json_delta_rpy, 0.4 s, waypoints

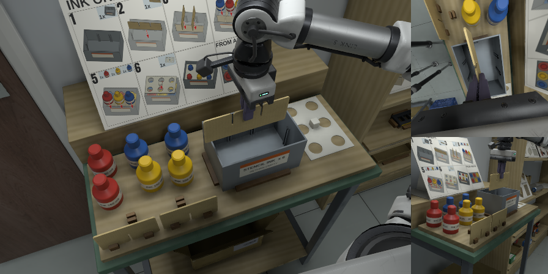R 632 53 202, 0 1 -100, 99 13 0, 2. Camera 199 205 716, 60 -9 -79, -20 -98 -5

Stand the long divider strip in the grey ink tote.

{"arm": {"position": {"x": 8.3, "y": -21.0, "z": -3.5}, "rotation": {"roll": -0.2, "pitch": -0.1, "yaw": 0.0}, "grip": 0.00}}
